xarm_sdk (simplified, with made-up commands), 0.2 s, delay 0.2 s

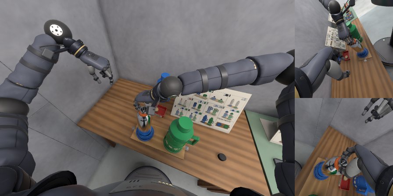R 406 46 1065, 0 0 -100, 45 89 0, 35, tips 12 23 124, 24 71 125, 6 74 126, -10 42 56, -22 42 51. L 479 235 1177, 0 0 -100, 3 100 0, 26, tips 15 -18 124, 15 -76 125, 7 -43 74, -10 -41 66, -21 -39 60. Base. Camera 128 6 1481, 65 5 -76, 7 -100 0
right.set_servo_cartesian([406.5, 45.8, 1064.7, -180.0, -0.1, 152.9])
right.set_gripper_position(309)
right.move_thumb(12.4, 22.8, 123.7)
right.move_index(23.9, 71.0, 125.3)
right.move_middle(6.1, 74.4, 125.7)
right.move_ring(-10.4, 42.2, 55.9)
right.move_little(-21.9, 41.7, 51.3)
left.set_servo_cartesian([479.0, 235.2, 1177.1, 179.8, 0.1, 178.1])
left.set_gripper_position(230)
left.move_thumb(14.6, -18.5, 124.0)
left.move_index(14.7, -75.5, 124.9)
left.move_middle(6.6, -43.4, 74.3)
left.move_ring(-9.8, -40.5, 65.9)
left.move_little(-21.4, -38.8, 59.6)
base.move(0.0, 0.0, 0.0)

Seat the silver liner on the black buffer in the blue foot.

right.set_servo_cartesian([405.6, 45.9, 1057.2, -180.0, -0.2, 152.9])
right.set_gripper_position(173)
right.move_thumb(18.0, 53.9, 112.8)
right.move_index(21.9, 55.0, 120.7)
right.move_middle(5.5, 57.6, 119.7)
right.move_ring(-10.6, 42.5, 55.5)
right.move_little(-21.1, 40.8, 52.1)
left.set_servo_cartesian([478.9, 235.2, 1177.1, 179.8, 0.1, 178.1])
left.set_gripper_position(234)
left.move_thumb(14.7, -18.4, 124.0)
left.move_index(14.6, -75.6, 124.9)
left.move_middle(6.6, -43.5, 74.4)
left.move_ring(-9.8, -40.6, 65.8)
left.move_little(-21.0, -39.3, 59.2)
